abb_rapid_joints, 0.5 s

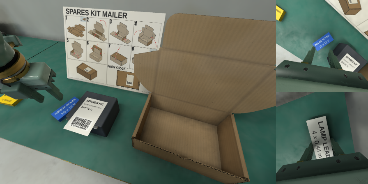R joints 105 61 -80 54 112 -98 41, 639 -582 816, 20 -7 -98, -32 -95 0, 54. L joints 122 65 -82 133 134 -121 118, 467 267 906, 23 5 -97, 16 -99 -1, 44. Torso joints 139. Base. Head 0 47. Camera 245 0 1167, 68 0 -73, 0 -100 0
T_ROB_R: MoveAbsJ [105.0,61.0,-80.2,53.6,112.1,-97.8,40.9], vmax, fine, tool0;
T_ROB_R: g_MoveTo 54.3;
T_ROB_L: MoveAbsJ [121.6,64.8,-82.4,132.7,133.9,-120.6,118.0], vmax, fine, tool0;
T_ROB_L: g_MoveTo 44.1;
Set_torso [138.8];
Set_base [0.0,0.0,0.0];
Set_head [0.1,46.9];

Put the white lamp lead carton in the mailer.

T_ROB_R: MoveAbsJ [116.5,58.8,-77.9,51.3,117.6,-115.7,48.4], vmax, fine, tool0;
T_ROB_R: g_MoveTo 44.5;
Set_base [0.1,-0.2,0.0];
Set_head [0.0,47.0];
